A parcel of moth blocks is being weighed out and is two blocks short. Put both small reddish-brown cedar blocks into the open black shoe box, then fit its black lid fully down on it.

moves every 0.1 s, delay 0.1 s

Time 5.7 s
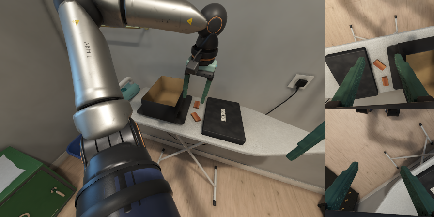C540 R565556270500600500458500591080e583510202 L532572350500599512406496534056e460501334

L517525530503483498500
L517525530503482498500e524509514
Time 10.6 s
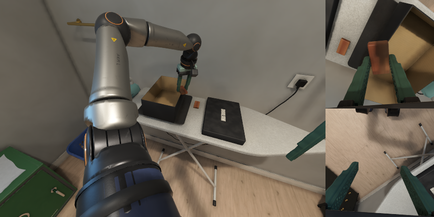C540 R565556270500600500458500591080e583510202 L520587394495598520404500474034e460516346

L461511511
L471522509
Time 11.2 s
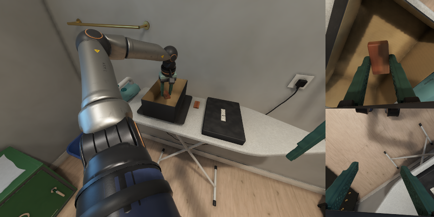C540 R565556270500600500458500591080e583510202 L503604399494598520404500474034e451526347

L497541501
L499532500
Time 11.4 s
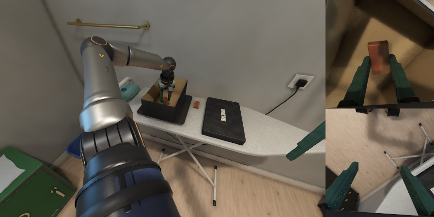C540 R565556270500600500458500591080e583510202 L502615399494598520403499474034e451531349

L499521500
L500512501
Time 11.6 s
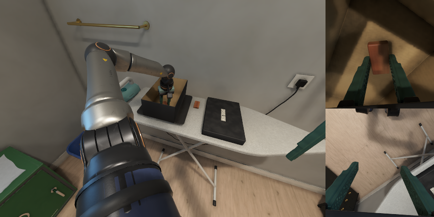C540 R565556270500600500458500591080e583510202 L502621399494598520403500474034e452534350

L500506500
hold
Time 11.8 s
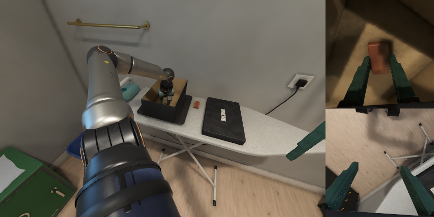C540 R565556270500600500458500591080e583510202 L502623399494598520404500474034e452535350

hold
L500501500500499500518
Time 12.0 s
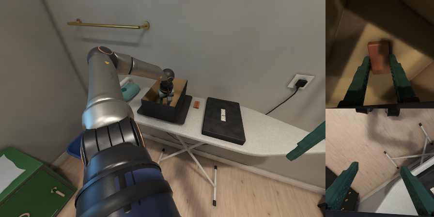C540 R565556270500600500458500591080e583510202 L502623400494598520403500474034e452535350

hold
hold
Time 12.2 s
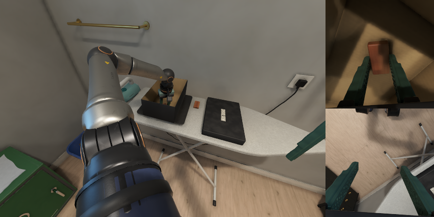C540 R565556270500600500458500591080e583510202 L501623399494598520404499473041e452535350

hold
L500497500
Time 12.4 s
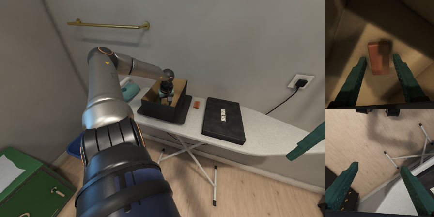C540 R565556270500600500458500591080e583510202 L501623399494598520404500473052e452535350

L500491500500501500500
L500481500501502500500
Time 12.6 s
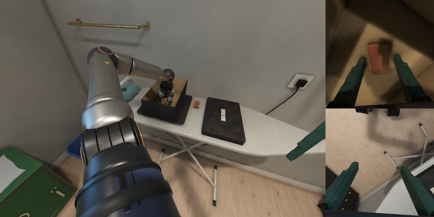C540 R565556270500600500458500591080e583510202 L501622399494598520404500473052e452534350

L500467500501502500500
L500454500501502500500
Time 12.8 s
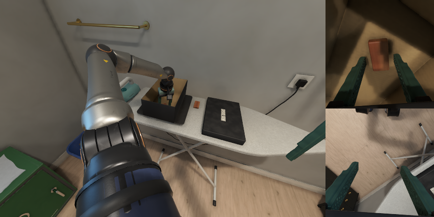C540 R565556270500600500458500591080e583510202 L502615399495598521403500475052e451529348

L500449500501502500500
L501451501502503500500
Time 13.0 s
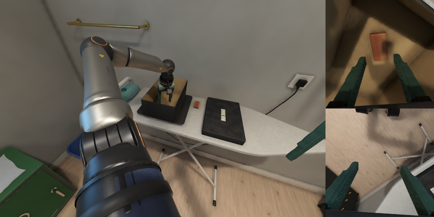C540 R565556270500600500458500591080e583510202 L502603400495597522403500476052e450523346

L509458503503505500500
L519467505505508500500e507490498
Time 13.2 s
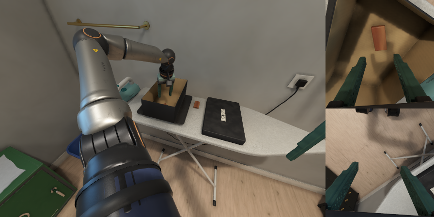C540 R565556270500600500458500591080e583510202 L504593400496597525402501480052e450520344

L533482509507511500500e517495505
L545493512508514499495e525500510
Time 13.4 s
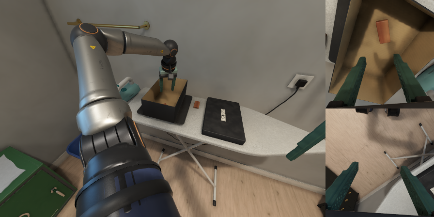C540 R565556270500600500458500591080e583510202 L508589401498596528401502486052e453519345

L550500513509515499500
L552501513510515499500
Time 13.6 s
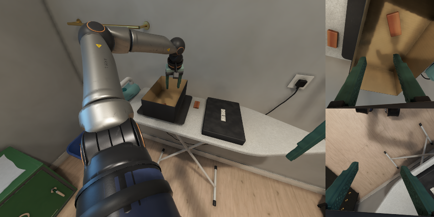C540 R565556270500600500458500591080e583510202 L519589404501594534400502497047e460519347

L553501512510516499500
L551503512510515499500
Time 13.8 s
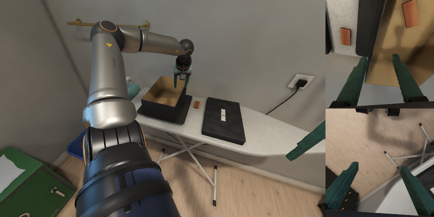C540 R565556270500600500458500591080e583510202 L530589407506591540400502509047e468518348

L545513510509513499500
L538524508507511499500
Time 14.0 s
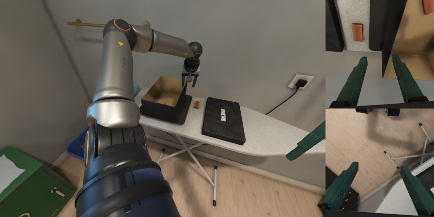C540 R565556270500600500458500591080e583510202 L541590409511588546402501520047e476518349

L529534506505508498500
L523543504504506499500
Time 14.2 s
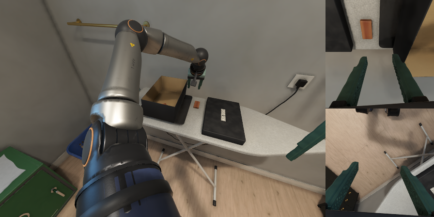C540 R565556270500600500458500591080e583510202 L550599410515586549404501529047e482520350

L518545504503505499500
L515543504502504499500
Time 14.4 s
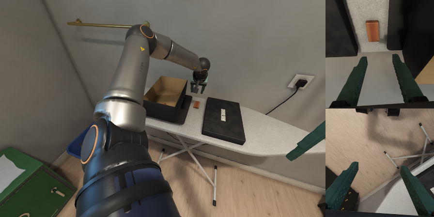C540 R565556270500600500458500591080e583510202 L555609411517585550405500533047e489523351

L509533505
L505520504501501499500
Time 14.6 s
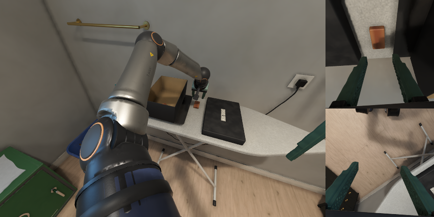C540 R565556270500600500458500591080e583510202 L556615412518584551406500534047e493527352

L502509502
hold
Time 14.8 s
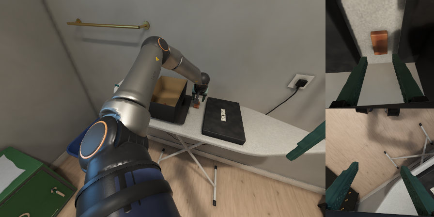C540 R565556270500600500458500591080e583510202 L557619412519584551406500535047e494528352

hold
L500501501
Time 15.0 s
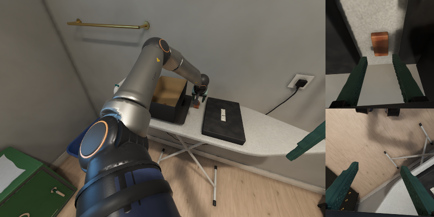C540 R565556270500600500458500591080e583510202 L557619413519584551406500535047e494528352

L501505506
L502510510
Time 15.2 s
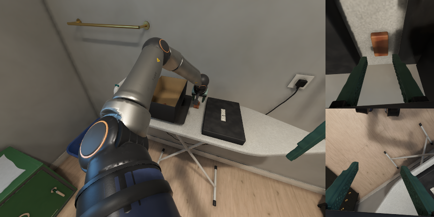C540 R565556270500600500458500591080e583510202 L558620414519584551406500535047e495530352

L501518509
L501523505
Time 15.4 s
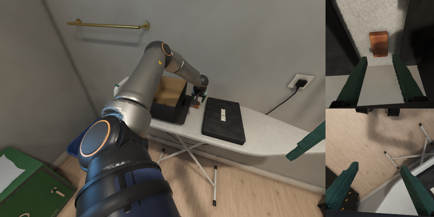C540 R565556270500600500458500591080e583510202 L558624416519584551406500535047e497533352

L501520502e516507497
L500511501e518497493
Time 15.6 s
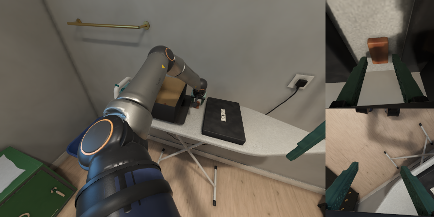C540 R565556270500600500458500591080e583510202 L558629416519584551406500535047e500534352

Le512496495
hold
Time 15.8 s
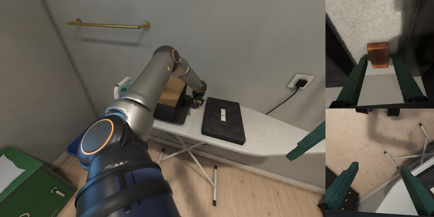C540 R565556270500600500458500591080e583510202 L558629416519584551406500535047e503533351

L499500500
hold
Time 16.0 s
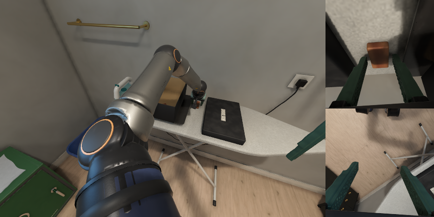C540 R565555270500600500458500591080e583510202 L558629416519584551406500535047e503533350

L500500500500500501483
hold
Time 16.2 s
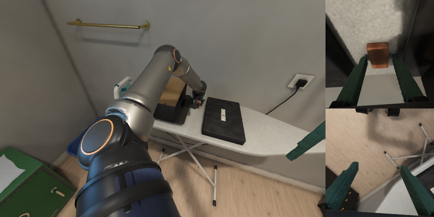C540 R565555270500600500458500591080e583510202 L558629416519584551406500535038e503533351

hold
hold
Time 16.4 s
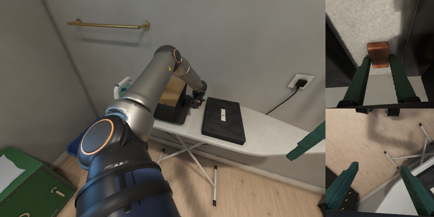C540 R565556270500600500458500591080e583510202 L558629416519584551406500535034e503533350

L500499500500500500493
L500493500
L499484500
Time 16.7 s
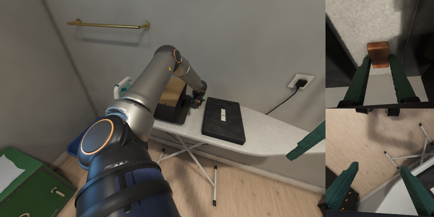C540 R565556270500600500458500591080e583510202 L558629416519584551406500535034e503533350

L498468501
L496456501
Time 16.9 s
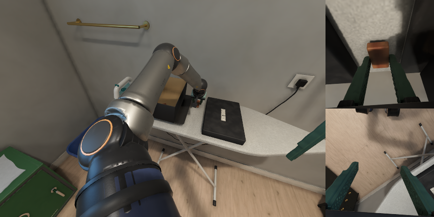C540 R565556270500600500458500591080e583510202 L558624416519584551406500535034e500529350

L494449502
L492449502500501500500
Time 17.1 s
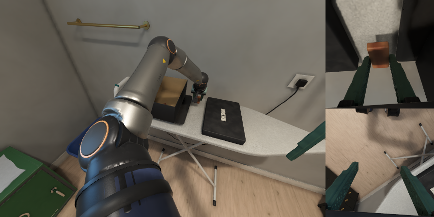C540 R565556270500600500458500591080e583510202 L556610417519584551406500535034e495524350

L491449503
L489453505
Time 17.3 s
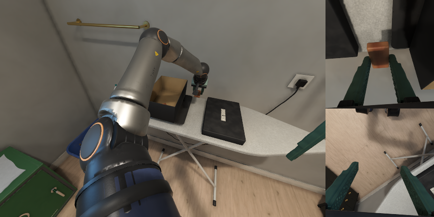C540 R565556270500600500458500591080e583510202 L555601417519584551406500535034e489519349

L481464508
L472475512
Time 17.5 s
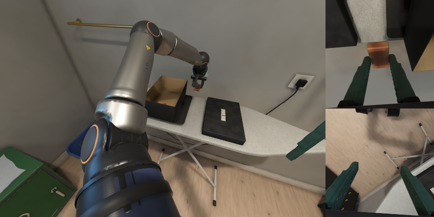C540 R565556270500600500458500591080e583510202 L550590419519584551406500535034e484517349

L461488517
L454496520
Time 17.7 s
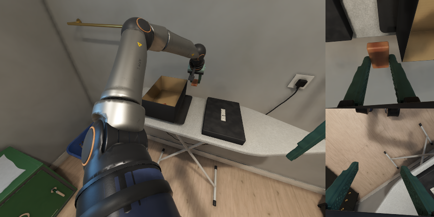C540 R565556270500600500458500591080e583510202 L545587422519584551406500535034e477517349

L451500520
L453502520
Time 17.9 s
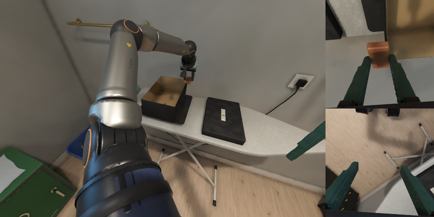C540 R565556270500600500458500591080e583510202 L531587427519584551406500535034e468520350

L460511517
L468521513
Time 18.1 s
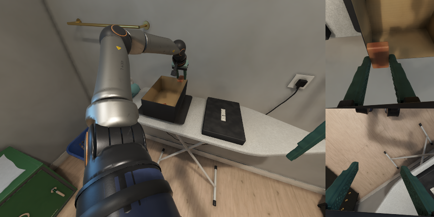C540 R565555270500600500458500591080e583510202 L524587430519584551406500535034e462524350

L480534509
L490544505
